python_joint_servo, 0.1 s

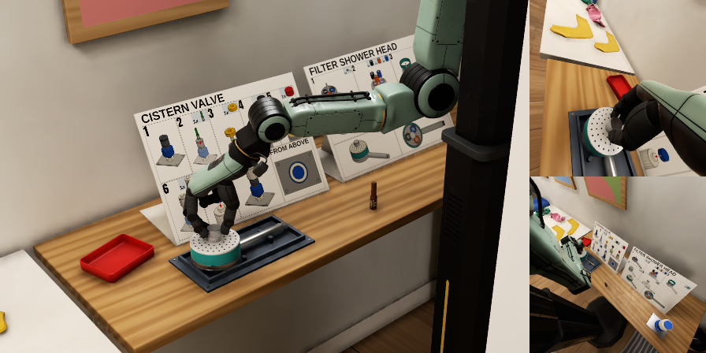R joints -81 0 94 -15 -61 26, 185 492 90, -1 0 -100, 52 85 -1, 20, tips 18 35 148, 31 75 150, 8 73 149, -13 52 67. Torso joints 842. Base. Camera -1078 979 908, 80 -38 -46, -45 -89 -4
arm.servo_j([-1.414, 0.004, 1.648, -0.260, -1.065, 0.455])
arm.gripper.move(0.020)
arm.move_thumb(0.018, 0.035, 0.148)
arm.move_index(0.031, 0.075, 0.150)
arm.move_middle(0.008, 0.073, 0.149)
arm.move_ring(-0.013, 0.052, 0.067)
torso.move(0.842)
base.move(0.000, 0.000, 0.000)

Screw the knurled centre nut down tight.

arm.servo_j([-1.498, 0.039, 1.606, -0.451, -1.169, 0.799])
arm.gripper.move(0.005)
arm.move_thumb(0.023, 0.047, 0.145)
arm.move_index(0.030, 0.069, 0.148)
arm.move_middle(0.008, 0.072, 0.148)
